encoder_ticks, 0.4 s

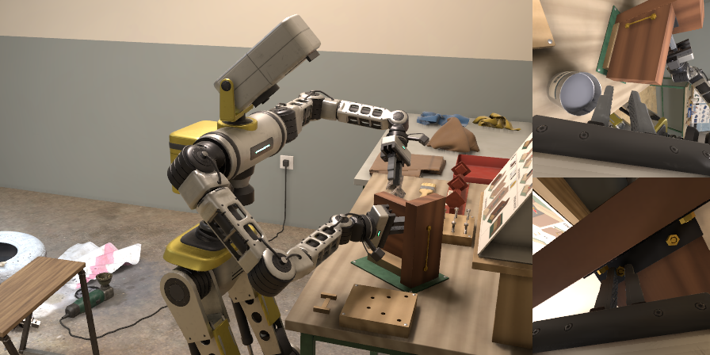R joints 50 11 -85 99 -27 -36 8, 454 181 970, 65 75 -9, -30 14 -94, 12. L joints 98 102 -104 97 138 -78 -24, 336 406 1007, 21 -74 -64, -29 -67 68, 24. Torso joints 426. Base. Camera 880 -1400 1667, -45 83 -33, 88 47 0
2616,2179,1083,3172,1737,1637,2135,12,3165,3208,866,3153,3620,1163,1771,24,426,0,0,2048

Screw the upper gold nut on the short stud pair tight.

2619,2169,1003,3101,1386,1621,2026,27,3165,3207,866,3153,3620,1164,1771,24,426,0,0,2048
